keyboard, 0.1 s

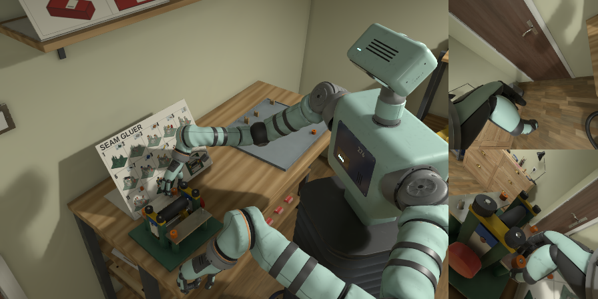R -178 886 916, 0 100 -1, -67 -1 -74, 30, tips 12 18 104, 20 60 106, 5 61 105. L -60 700 428, 0 100 -1, 97 0 23, 20, tips 13 -16 104, 12 -62 105, 5 -36 62. Base. Camera 992, 0 61 79, 100 0 0

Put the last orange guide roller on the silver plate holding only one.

R> r8 L> x1
